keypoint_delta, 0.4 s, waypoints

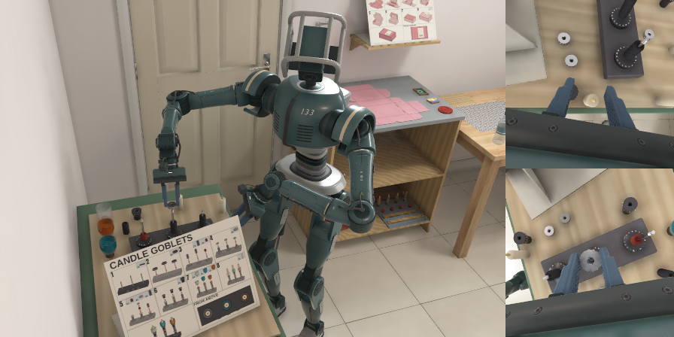R -246 1076 1365, 9 87 -48, -98 0 -19, 30. L -23 1129 1337, -60 79 -7, -14 -1 99, 45. Base. Camera 2115, 2 56 83, 100 -3 0

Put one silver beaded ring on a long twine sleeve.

R500515498492500497510500500 L500500500
